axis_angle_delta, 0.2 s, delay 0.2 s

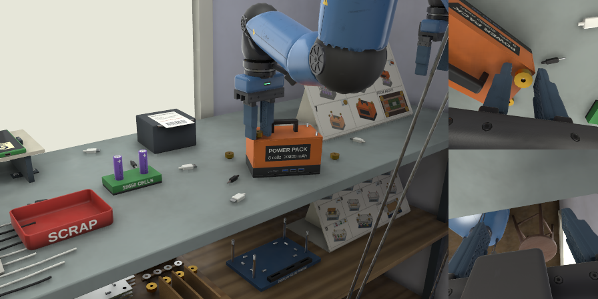R 351 -443 189, 0 0 -100, 0 -100 0, 94. L 422 91 104, 0 0 -100, 5 100 0, 30. Base. Camera -272 706 417, 75 -56 -36, -60 -80 0

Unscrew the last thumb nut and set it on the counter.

right position: 0.0 0.0 0.0
left position: 0.0 0.0 0.0; rotation: 0.01 0.00 -1.00 54.6
base: 0.0 0.0 0.0
